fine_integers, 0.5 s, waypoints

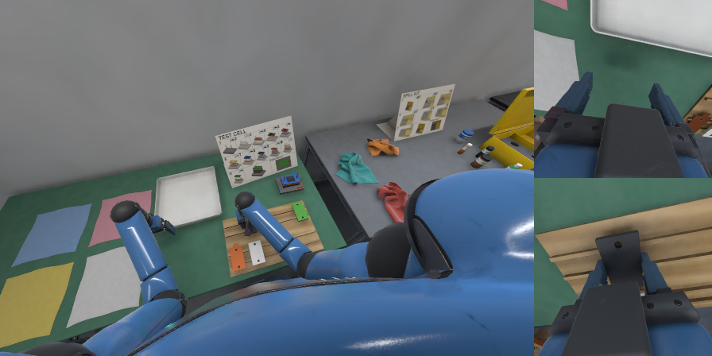R 427 -36 840, 0 0 -100, -3 -100 0, 56. L 465 336 907, 0 0 -100, -1 -100 0, 94. Base. Head -17 54. Camera 100 -22 1657, 55 -17 -81, -30 -95 0
42669,-3634,83997,-31377,504,51,5559,46472,33640,90709,-31413,158,-20,9400,0,0,0,-3015,9506

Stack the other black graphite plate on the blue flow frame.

44576,-6699,88034,-31258,-2563,23,5264,46514,33699,90670,-31413,158,-26,9400,0,7,0,-3028,9505
